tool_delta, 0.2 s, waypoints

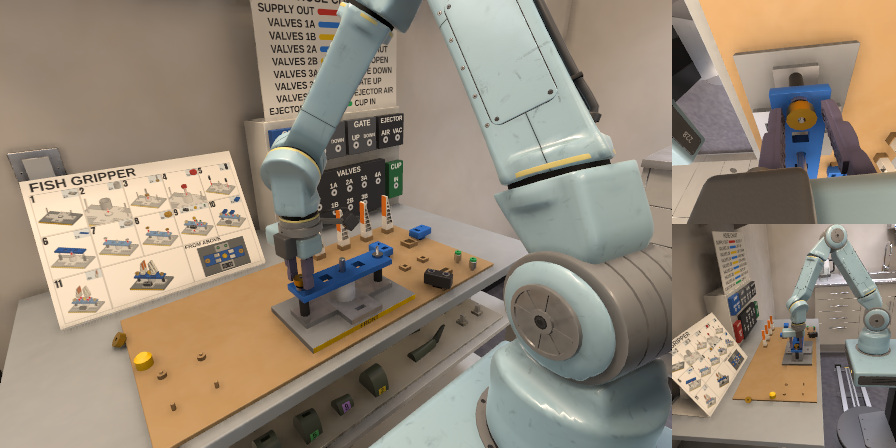R -67 305 514, 1 100 0, -68 1 73, 33. Base. Camera 410, -2 37 93, 100 6 0

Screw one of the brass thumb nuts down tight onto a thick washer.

R492502501501500445500
